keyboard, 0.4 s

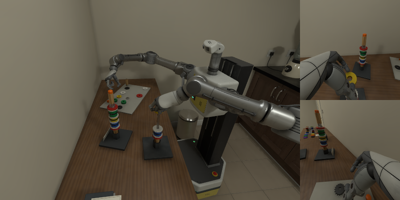R -264 543 1061, 38 87 -33, -65 0 -76, 23, tips 15 23 122, 17 76 123, 7 47 79, -11 44 70. L 51 427 616, -20 86 46, 92 0 39, 22, tips 15 -24 123, 17 -77 123, 7 -49 68, -11 -47 60. Base. Camera 710, 1 52 85, 100 -2 0

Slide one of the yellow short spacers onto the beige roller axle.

R> a9 f57 w73 q2 z4 thumb 0 -2 0 index 0 4 1 middle 0 0 1 L> f20 w1 x15
